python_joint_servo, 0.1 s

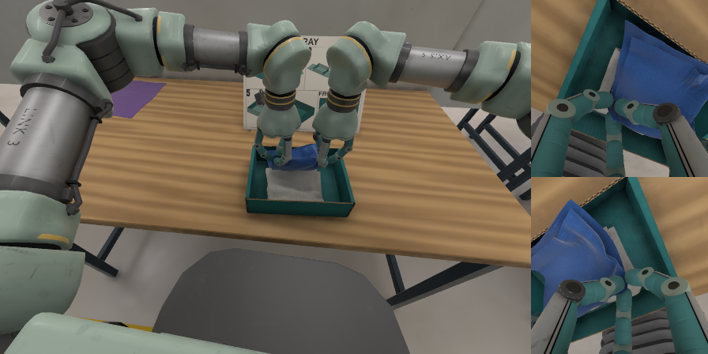R joints 104 23 -96 96 -113 106 2, 506 -78 909, 3 0 -100, -81 -59 -2, 5, tips 0 -3 142, 13 8 146, -8 11 143. L joints 109 18 -102 95 -104 98 21, 494 41 909, 2 0 -100, 91 -40 2, 6, tips 0 3 143, 14 -8 146, -7 -12 142. Torso joints 245. Base. Head 9 49. Camera 104 12 1277, 65 10 -75, 15 -99 0
right.servo_j([1.808, 0.407, -1.671, 1.671, -1.972, 1.855, 0.032])
right.gripper.move(0.005)
right.move_thumb(0.000, -0.003, 0.142)
right.move_index(0.013, 0.008, 0.146)
right.move_middle(-0.008, 0.011, 0.143)
left.servo_j([1.894, 0.309, -1.789, 1.659, -1.821, 1.711, 0.362])
left.gripper.move(0.006)
left.move_thumb(0.000, 0.003, 0.143)
left.move_index(0.014, -0.008, 0.146)
left.move_middle(-0.007, -0.012, 0.142)
torso.move(0.245)
base.move(0.000, 0.000, 0.000)
head.move(0.149, 0.849)

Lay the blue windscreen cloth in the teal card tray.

right.servo_j([1.779, 0.438, -1.664, 1.779, -2.014, 1.822, 0.129])
right.gripper.move(0.000)
right.move_thumb(0.000, 0.008, 0.135)
right.move_middle(-0.001, 0.000, 0.136)
left.servo_j([1.874, 0.320, -1.788, 1.757, -1.867, 1.677, 0.468])
left.gripper.move(0.000)
left.move_thumb(0.000, -0.008, 0.136)
left.move_index(0.013, -0.008, 0.145)
left.move_middle(-0.001, -0.001, 0.136)
head.move(0.152, 0.850)
